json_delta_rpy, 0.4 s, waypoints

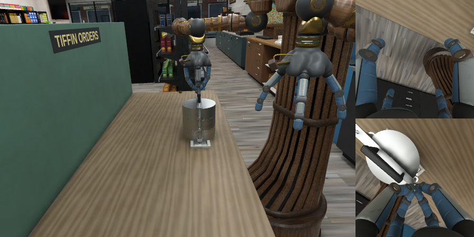R 510 -22 223, 0 0 -100, -23 -97 0, 6, tips 0 -13 179, 12 0 179, 0 12 179, -13 0 179. L 377 539 278, 0 0 -100, 79 -61 0, 195, tips 0 110 179, 110 0 179, 0 -110 179, -110 0 179. Base. Camera 863 1109 537, -19 -91 -38, -97 23 -5

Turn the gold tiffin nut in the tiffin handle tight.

{"right": {"position": {"x": 0.3, "y": 0.4, "z": -5.9}, "rotation": {"roll": 0.4, "pitch": 0.1, "yaw": -29.4}, "grip": 0.02, "thumb": {"thumb_x": 0.0, "thumb_y": 1.3, "thumb_z": -0.9}, "index": {"index_x": -1.1, "index_y": 0.5, "index_z": -0.3}, "middle": {"middle_x": 0.2, "middle_y": -1.6, "middle_z": -0.3}, "ring": {"ring_x": 1.1, "ring_y": 0.5, "ring_z": -0.6}}, "left": {"position": {"x": 0.1, "y": 0.0, "z": -0.1}}}
